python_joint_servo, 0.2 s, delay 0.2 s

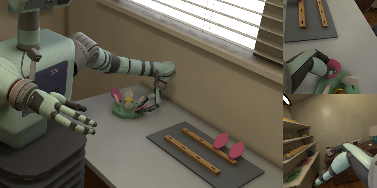R joints -2 107 37 136 70 -59 156, 441 -252 534, 67 64 -38, 73 -66 17, 81, tips 13 -10 103, 18 89 104, 3 90 105. L joints -17 56 33 60 132 -140 19, 102 604 62, -65 -52 -56, -73 20 66, 3, tips 13 -31 105, 18 -47 106, 3 -46 106. Torso joints 284. Base. Camera 852 -786 937, -43 78 -46, 85 52 9
right.servo_j([-0.042, 1.875, 0.649, 2.377, 1.217, -1.027, 2.714])
right.gripper.move(0.081)
right.move_thumb(0.013, -0.010, 0.103)
right.move_index(0.018, 0.089, 0.104)
right.move_middle(0.003, 0.090, 0.105)
left.servo_j([-0.302, 0.983, 0.569, 1.044, 2.307, -2.437, 0.337])
left.gripper.move(0.003)
left.move_thumb(0.013, -0.031, 0.105)
left.move_index(0.018, -0.047, 0.106)
left.move_middle(0.003, -0.046, 0.106)
torso.move(0.284)
base.move(0.000, 0.000, 0.000)

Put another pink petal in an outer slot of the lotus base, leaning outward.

left.gripper.move(0.011)
left.move_thumb(0.013, -0.026, 0.105)
left.move_index(0.018, -0.051, 0.105)
left.move_middle(0.003, -0.052, 0.106)
